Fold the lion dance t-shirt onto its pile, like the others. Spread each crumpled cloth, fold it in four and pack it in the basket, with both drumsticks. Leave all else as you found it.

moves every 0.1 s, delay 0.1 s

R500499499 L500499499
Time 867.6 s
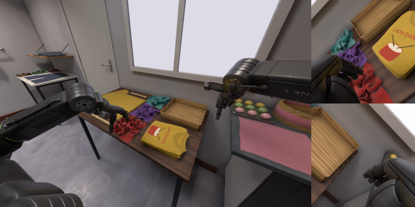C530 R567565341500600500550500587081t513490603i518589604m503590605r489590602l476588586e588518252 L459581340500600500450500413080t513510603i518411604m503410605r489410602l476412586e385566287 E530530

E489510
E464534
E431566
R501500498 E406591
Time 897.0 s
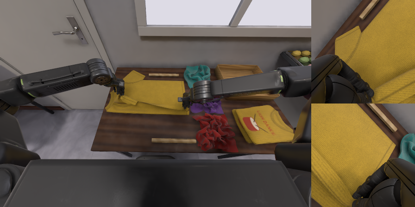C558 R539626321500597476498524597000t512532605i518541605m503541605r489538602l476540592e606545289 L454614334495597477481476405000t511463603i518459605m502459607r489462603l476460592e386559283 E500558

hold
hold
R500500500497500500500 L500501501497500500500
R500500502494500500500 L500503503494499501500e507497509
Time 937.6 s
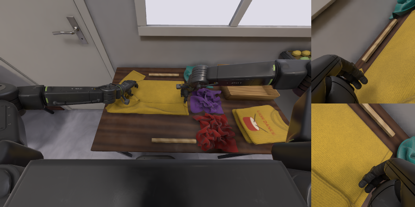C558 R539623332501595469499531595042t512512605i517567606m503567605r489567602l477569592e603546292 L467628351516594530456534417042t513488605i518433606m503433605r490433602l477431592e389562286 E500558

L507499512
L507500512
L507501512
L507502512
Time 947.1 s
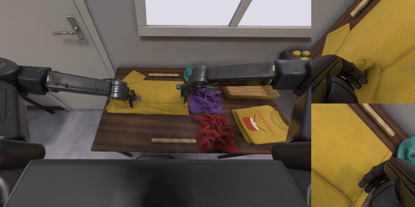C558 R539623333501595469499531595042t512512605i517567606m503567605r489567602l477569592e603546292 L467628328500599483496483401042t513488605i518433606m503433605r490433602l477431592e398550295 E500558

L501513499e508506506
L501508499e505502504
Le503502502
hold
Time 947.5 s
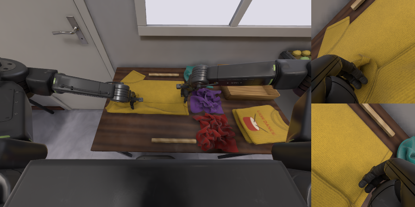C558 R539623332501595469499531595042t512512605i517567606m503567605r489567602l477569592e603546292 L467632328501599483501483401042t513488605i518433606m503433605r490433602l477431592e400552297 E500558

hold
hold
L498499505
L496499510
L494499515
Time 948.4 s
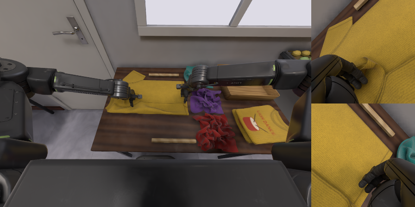C558 R539623332501595469499531595042t512512605i517567606m503567605r489567602l477569592e603546292 L466632333500599483501483401042t513488605i518433606m503433605r490433602l477431592e400552297 E500558

L493500517500500500500
L493499517
L493499517e503496503
L492499517
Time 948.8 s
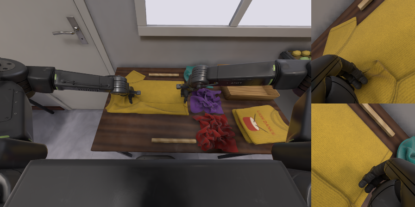C558 R539623332501595469499531595042t512512605i517567606m503567605r489567602l477569592e603546292 L464632338500598482501482402042t513488605i518433606m503433605r490433602l477431592e400552297 E500558

L492500517
L492499517
L492499517
L492499517
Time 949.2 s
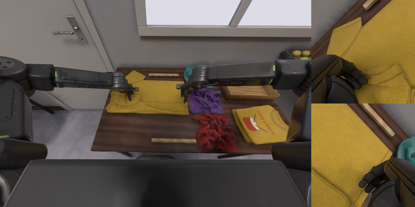C558 R539623332501595469499531595042t512512605i517567606m503567605r489567602l477569592e603546292 L461633344500598482501482402042t513488605i518433606m503433605r490433602l477431592e400551297 E500558

L492499517
L492499517
L492499517
L492500517
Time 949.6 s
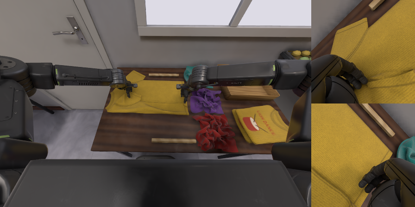C558 R539623332501595469499531595042t512512605i517567606m503567605r489567602l477569592e603546292 L459632349500598482501482402042t513488605i518433606m503433605r490433602l477431592e401551297 E500558

L492500516
L492498517
L492497516
L493495516e505497504
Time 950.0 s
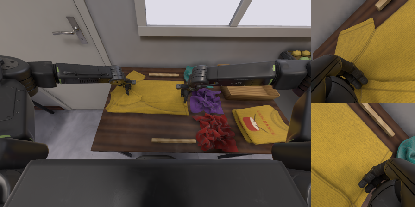C558 R539623332501595469499531595042t512512605i517567606m503567605r489567602l477569592e603546292 L457632354500598482501482402042t513488605i518433606m503433605r490433602l477431592e401551298 E500558

L494493515e506497504
L495491514e505495503
L495488512e504495503
L496485511e503494502
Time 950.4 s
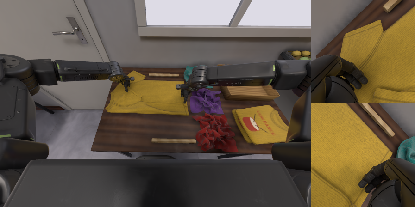C558 R539624332501595469499531595042t512512605i517567606m503567605r489567602l477569592e603546292 L455631359500598482501482402042t513488605i518433606m503433605r490433602l477431592e403551299 E500558

L497484510e503494502
L498487507e502495501
hold
hold
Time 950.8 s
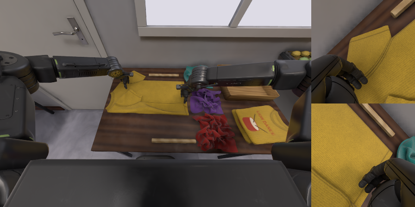C558 R539624332501595469499531595042t512512605i517567606m503567605r489567602l477569592e603546292 L454627363500598482501482402042t513488605i518433606m503433605r490433602l477431592e403549299 E500558

hold
hold
hold
R500500507502500500500t500505500i500495500m500495500r500495500l500496500 L502499504501501500500t500495500i500505500m500505500r500505500l500504500
R500500514504500501500 L504499511502503500500
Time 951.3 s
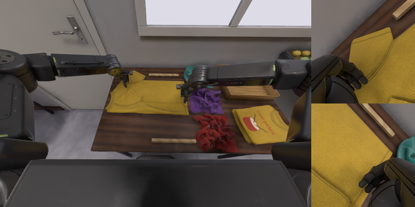C558 R539623332501595469499531595042t512512605i517567606m503567605r489567602l477569592e603546291 L453626363500598483501483402042t513488605i518433606m503433605r490433602l477431592e403548299 E500558

R500500523507500501500t500505500i500494500m500495500r500495500l500496500 L506499518503505500500t500495500i500505500r500505500l500504500
R500500529508499501500t500501500i500498500m500499500r500497500l500496500 L508500523504506500500t500496499m500501500l500503500
R501500534510499500500t501508498i500495499m500497499 L510499527505507500500t501489498i500506499m500502500
R501501537510500500500t500501500i500499500m500498500l500499500 L510499530506508500500t500498499i500502499m500501500
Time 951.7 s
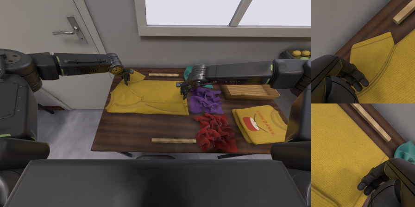C558 R539623338500597474499526597032t513517605i517561606m503562605r489561602l477564592e602547292 L455626368500599485497485401031t513483605i518439606m504438605r490438602l477436592e406549301 E500558

R501501540511500500500t500504500i500497500m500498500l500499500e488503510 L511499532507509499500t500502500i500499500
R501502541512500500500t500509498i500495499m500497499 L511499533507509499500t499505501
R501502542512500501500t500499500i500501500m501500500 L510499533507509499500
R501504541511500501500m500501500 L510500532507509499500
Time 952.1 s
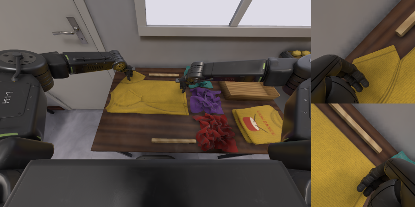C558 R540624350500599484498516599023t513522604i517557605m503559605r489560602l477562592e599548295 L458626378499600491489490401029t513481604i518440605m504439605r490438602l477437592e411552304 E500558

R501506539510501500500 L509503531507509499500
R501509537510501500500 L509507529507509499500
R501514533509502500500 L508512526506508499500
R501518530508503500500 L507515523506507499500
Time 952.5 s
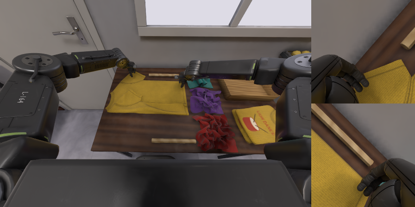C558 R540626362500600493499507600028t513519604i517560605m503560605r489560602l477562592e595550298 L461627386499600496480496402030t513482604i518439605m504439605r490438602l477437592e418556306 E500558

R501519525507504500500 L506516520505506499500
R500517521506504500500 L505515516505505499500
R500512513 L503511510
hold
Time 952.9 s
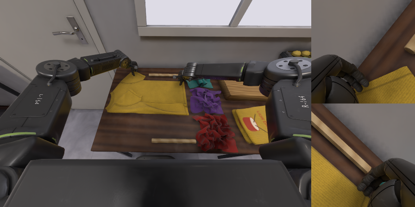C558 R540632372500600501502499600028t513519604i517560605m503560605r489560602l477562592e590555300 L463632395501600501472502404030t513482604i518439605m504439605r490438602l477437592e425563308 E500558

hold
R500500500 L500500499
hold
hold
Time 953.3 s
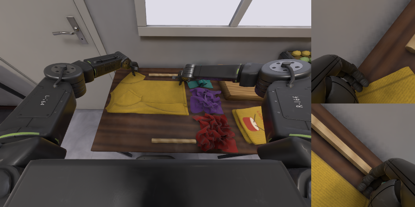C558 R541633374500600503503497600028t513519604i517560605m503560605r489560602l477562592e589557301 L464634396501600503471503404030t513482604i518439605m504439605r490438602l477437592e427565308 E500558

R500501499 L501500499
R501503498 L501502499
R502504498 L501503499
R502505498 L501503499500501500500
R502503498 L501502499
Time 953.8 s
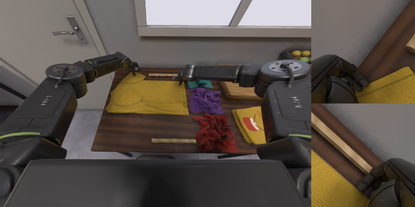C558 R541634374500600504503496600028t513519604i517560605m503560605r489560602l477562592e589557301 L464634397501600503471503404030t513482604i518439605m504439605r490438602l477437592e427565308 E500558

hold
hold
hold
hold
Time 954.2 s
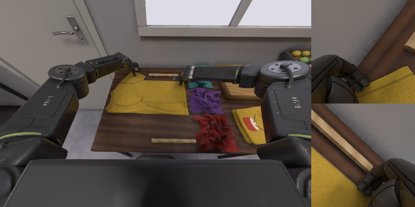C558 R541635374500600504503496600028t513519604i517560605m503560605r489560602l477562592e589558301 L464635397501600503470503405030t513482604i518439605m504439605r490438602l477437592e428566308 E500558

hold
hold
L500499497
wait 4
R500500499
R500501499 L500500498
R500502499 L500501498
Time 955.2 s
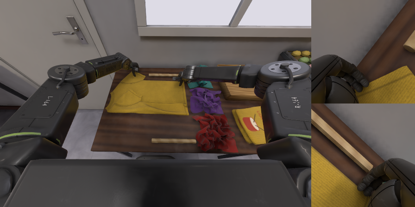C558 R541635374500600504503496600028t513519604i517560605m503560605r489560602l477562592e589558301 L464635397501600503470503405030t513482604i518439605m504439605r490438602l477437592e428566308 E500558

R500502499 L500502498
R500502499 L500503498
L500503498
R499501499
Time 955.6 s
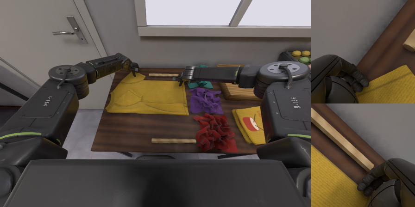C558 R541636374500600504503496600028t513519604i517560605m503560605r489560602l477562592e589558301 L464636397501600503470503405030t513482604i518439605m504439605r490438602l477437592e428567308 E500558

L500501498
hold
hold
R500500499t500502500i500497500m500498500r500497500l500498500 Lt500497500i500503500m500502500r500502500l500502500
R500501498t500504500i500495500m500495500r500495500l500496500 L499501497t500495500i500505500m500504500r500504500l500504500
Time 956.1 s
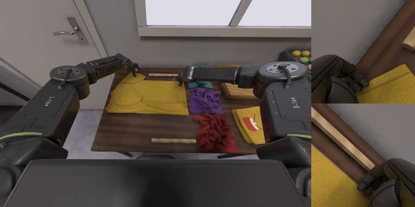C558 R541636374500600504503496600028t512519604i517560605m503560605r489560602l477562592e589559301 L464636397501600503470503405030t512482604i518439605m504439605r490438602l477437592e429567308 E500558

R500501497i500495500r500495500l500496500 L499501496i500505500m500504500r500504500l500504500
R500501496t500504500i500495500m500495500r500495500l500495500 L499501495t500496500i500505500m500504500r500504500l500505500
R500501496i500495500m500495500r500495500l500495500 L499501494t500496500i500505500m500504500r500504500l500505500
R500502495t500503500i500495500m500495500r500495500l500495500 L498502494t500496500i500505500m500504500r500504500l500505500
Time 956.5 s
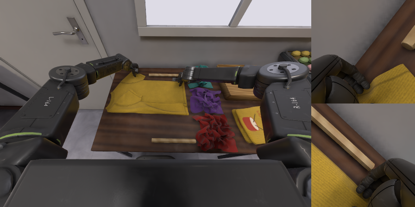C558 R541636374500600504504497600020t512522604i517554605m503555605r489555602l477557592e589559301 L464636396501600503470503405022t512478604i518445605m504443605r490443602l476441592e428567309 E500558

R500502495t500503500i500494500m500495500r500495500l500495500 L498502494t500496500i500506500m500504500r500504500l500506500
R500502495t500503501i500494500m500495500r500495500l500495500 L498502494t500496500i500506500m500504500r500504500l500506500
R500501495t500503501i500494500m500495500r500495500l500495500 L498502494t500497500i500506500m500504500r500504500l500506500
R500502495t500503500i500493499m500495500r500494500l500494500 L498502494t500496500i500506499m500504500r500504500l501506500
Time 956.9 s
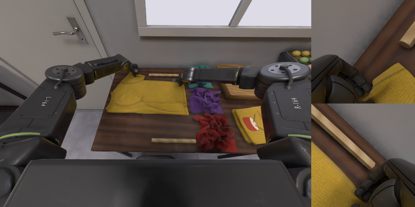C558 R541636372500600504503496600009t512527604i517548606m503549605r489549602l477551592e590559301 L464636395501600503470504405011t512473604i518451606m504448605r490448602l476449592e426566308 E500558

R500502495t500505500i500493499m500495500r500494500l500494500 L498502494i500507499m500504500r500504500l501506500
Rt500505500i500494498m500495500r500494500l500494500 Lt500497500i500506499m500504500r500505500l500506500
Ri500494498m500494500r500495500l500494500 Lt500497500i500506499m500505500r500505500l500506499
R501502498t500505500i500498500m500494500 Lt500496500i500506498m500505500r500505500
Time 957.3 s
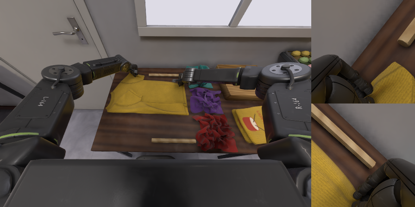C558 R541636371500600504503496600002t512530605i518544606m503544606r489542603l477544592e590559301 L463636394501600504470504405002t512470604i518456606m504453605r490453602l477456592e424566308 E500558

Rt502515495i499491497m501495497 Lt500495500i500502499m500505500r500505500
Rt504529487i498483493m501492495 L500502498t500498500m500506500r500505500l500501500
Rt506539478i497477488m502488493 Lt500499499m500506499r500504500
Lt501490497i499506498m500503498r500503500
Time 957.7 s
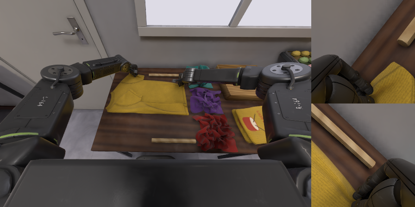C558 R541636371500600504503496600000t512531605i518543606m503542606r489539603l477540592e591559301 L463636394501600504470504405000t512469605i519455606m503457606r490459602l477460591e424565308 E500558

Lt503476491i498513495m500505496
Lt505465482i497519491m501508494
Rt507537479 Lt505464479i497521489m501510494
hold
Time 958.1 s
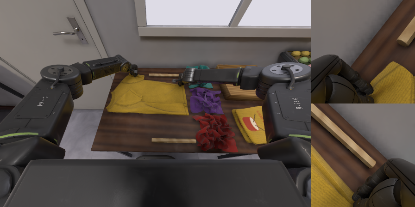C558 R541636371500600504503496600000t510532605i518540605m502541606r489538603l477539592e591559301 L463636394501600503470504405000t512468605i518456606m503457606r490462602l477460592e424565308 E500558

hold
hold
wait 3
R501499498 L500494496
R501495497 L500485493
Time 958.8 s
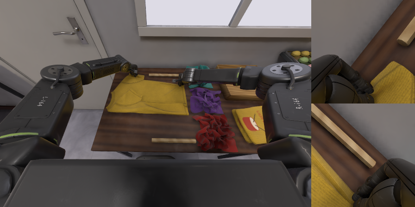C558 R541636371500600504503496600000t510532605i518540605m502541606r489538603l477539592e591559301 L463636394501600503470504405000t513467605i519455606m506457606r490462602l477460592e424565308 E500558

R501492496 L500477490501500500500
R500489494 L499471486502500499500
R500487492t507535479m503487493 L499470483503500499500i497522489
R500487492501500499500t507530481 L499471480
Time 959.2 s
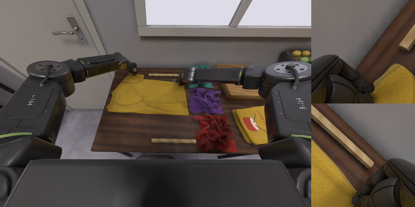C558 R541634370500600504503496600000t511540603i517535603m501542607r489538603l477539592e592557299 L463630390501600505470505405000t513467605i519455606m506457606r490462602l477460592e419561306 E500558

R500487491 L500472478503500499500
R500488491501500500500 L500473476503500499500
R500489490501500500500 L500475474503500499500
R499490489t506529482e504496498 L499476472503500498500e476486487
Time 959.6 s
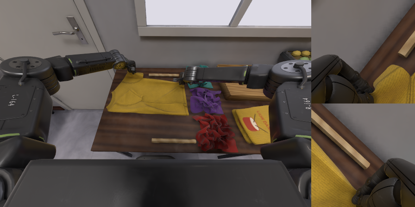C558 R541630367500600504503496600000t511540603i517535603m502542607r489538603l477539592e594556298 L463622385502600508470508405000t513466604i518455606m506457606r490462602l477460592e411556303 E500558

R500490489501500500500 L499479470504500498500
R500491488501500500500 L499481469504500498500
R500492487502500500500 L499484467504500499500
R500493486 L499486467504500499500
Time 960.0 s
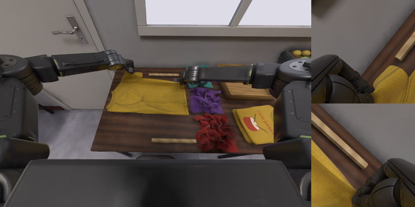C558 R541627364500600506503494600000t511540603i517536603m502542607r489538603l477539592e596553297 L463615376504599512471513405000t513466604i518455606m506457606r490462602l477460592e403551299 E500558

R500494486 L499488466504500499500
R499495486501500500500 L499491465505500498500
R499496486501500500500 L499494464505500498500
R500497487 L499497464505500498500e480504481
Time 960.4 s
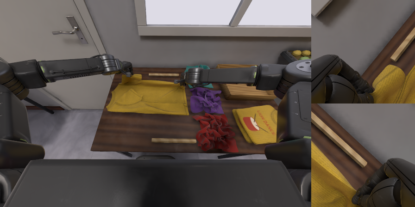C558 R541625360500600507504493600000t511540603i517536603m502542607r489538603l477539592e598553295 L462611366505598517471518406000t513466604i518455606m506457606r490462602l477460592e396551293 E500558

R500498486501500500500 L499499465504500498500
R500500486502500500500 L500502465504500498500
R500501486 L500505466504500499500
R500502487 L500507467504500499500
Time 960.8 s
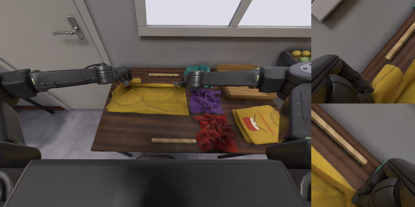C558 R541625357500600508504492600000t511540603i517536603m502542607r489538603l477539592e600553294 L462611357507597522472523407000t513466604i518455606m506457606r490462602l477460592e390553288 E500558

R500503488501500500500 L499510468504500499500
R499505488501500499500 L499512470504500499500
R500506489 L499515471504500499500
R500506489501500500500 L499517473504500499500
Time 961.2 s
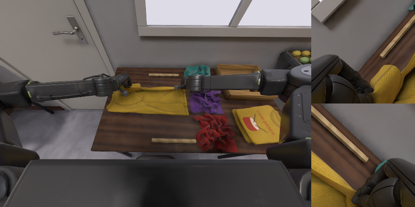C558 R541626353501599510504490599000t511540603i517536603m502542607r489538603l477539592e601554293 L462614347508596527472528408000t513466604i518455606m506456606r490462602l477460592e386557283 E500558

R500507490501500500500 L500519475503500499500
R500507491 L500521477503500499500t505467480e496513492
R500508492501500500500 L500523480503500499500
R500509493 L500524482
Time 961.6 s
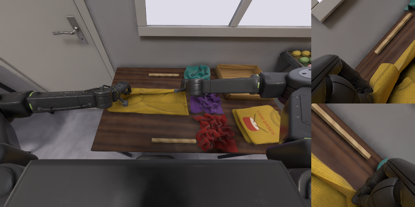C558 R541628351501599511504489599000t511540603i517536603m502542607r489538603l477539592e602556293 L461619341509595530472531409000t513466604i518455606m506456606r490462602l477460592e384562279 E500558

R500510494501500500500 L500526485502500499500
R500510495 L500525488
R500507496 L500519492
hold
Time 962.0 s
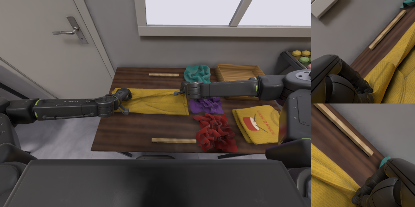C558 R540631349501599512504488599000t511540603i517536603m502542607r489538603l477539592e602558292 L461628336510594532473534410000t513466604i518455606m506456606r490462602l477460592e384566277 E500558

L500504497
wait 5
L500500500
L500500501
hold
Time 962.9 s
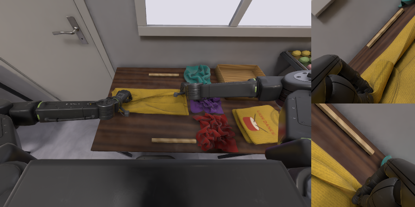C558 R540632349501599512504488599000t511540603i517536603m502542607r489538603l477539592e602558292 L461630335510594532473534410000t513466604i518455606m506456606r490462602l477460592e384568277 E500558

hold
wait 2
Rt506528482i497486491l500501500 Lt504467481
Rt504517491i499495497m501495496r499507501l498506501 Lt503479489i499512494m498504496r499493501l498494502
Rt502493500i501514502m500513500r498521502l497520502 Lt500502498i500494499m499488500r498479502l497484502
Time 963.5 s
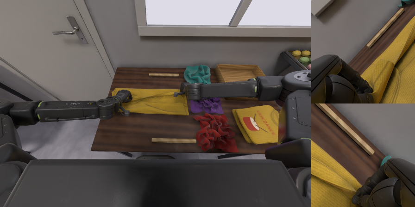C558 R540632349501599512504488599000t511540603i518535603m502542607r489538603l477540592e602558292 L461630336510594532473534410000t513466604i518455606m506456606r490462602l477460592e384568277 E500558

Rt501475502i501528503m500523500r499527501l499525500 Lt500520501i499483500m498481501r499476501l500475500
Rt502469502i500527502m501519499r500520499l501519499 Lt499525501i499480499m499484500r500480499l501480499
Rt503472502m502513498r502510498 Li499483499m499487499r502490498
Rt501489500i499509500r502504498l502506499 Lt500509500i500492499m500493499r501494499l502493499
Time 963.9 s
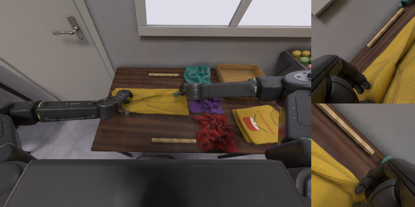C558 R540632349501599512504488599025t512523604i519558606m502562607r488563604l475563593e602558292 L461630336510594532473534410027t513480605i518441606m504440606r488439603l475438593e384568277 E500558

Rt500497500m500503500 Lt500502500i500498500
Ri499503500
Rt499501500i499503499
Rm500499500
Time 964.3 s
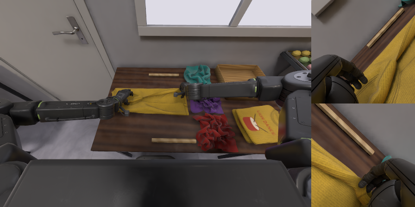C558 R540632349501599512504488599043t513511604i518566606m503568605r490567602l477569592e602558292 L461630336510594532473534410042t512488605i518433605m504433605r489433602l477431592e384568277 E500558

hold
Ri500501500
hold
Rm501498499
hold
Ri501500501
Rm500499500
hold
R500497499498500500500 L501496501497500501500
R500494500495500500500 L501492503493500502500
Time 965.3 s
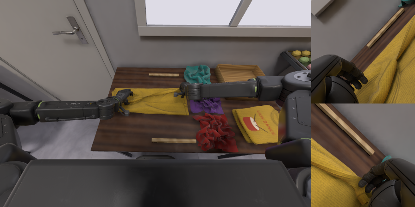C558 R540632349501599512504488599042t512512604i518567606m504566605r490567602l477569592e602558292 L461630336510594532473534410042t512488605i518433605m504433605r489433602l477431592e384568277 E500558

R500490500492500500500 L501487505488500504500
R500488501490500501500i499500500m500501500 L501484507485500505500
R500486501488500501500 L502482508483500505500e508470519
R500485501488500501500 L502482508482501505500e511469520
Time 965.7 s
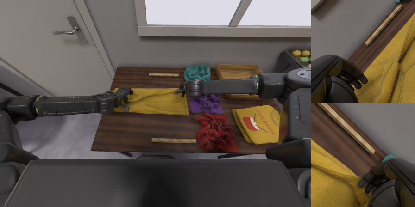C558 R540630349501600505504495600042t512512604i518567606m504566605r490567602l477569592e602556293 L461627337507597523472524407042t512488605i518433605m504433605r489433602l477431592e385564280 E500558

R500486500489500501500 L502483507483501505500e512472519
R500488500490500500500 L501485506485500505500
R500491499493500500500i500499499 L501489503490500503500
L501492502
